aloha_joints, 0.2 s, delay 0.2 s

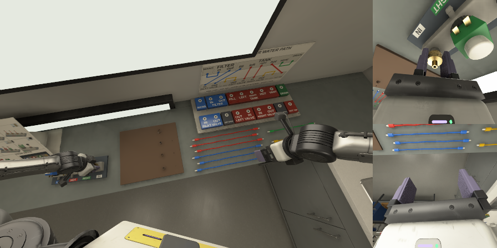R joints -46 139 18 135 84 -37 46, 370 -268 331, 7 5 -100, 52 -85 -1, 94. L joints 47 88 -116 113 44 -32 -164, 172 499 71, 0 0 -100, 59 81 0, 29. Torso joints 613. Base. Head 12 69. Camera 215 12 836, 36 8 -93, 21 -98 0
[0.829, 1.532, -2.025, 1.972, 0.762, -0.566, -2.858, 0.31, -0.799, 2.430, 0.307, 2.357, 1.471, -0.640, 0.795, 1.00, 0.613, 0.000, 0.000, 0.000, 0.211, 1.199]

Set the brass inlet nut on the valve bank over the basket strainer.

[0.829, 1.531, -2.022, 1.969, 0.767, -0.567, -2.846, 0.47, -0.799, 2.430, 0.307, 2.357, 1.471, -0.640, 0.795, 1.00, 0.613, 0.000, 0.000, 0.000, 0.211, 1.199]
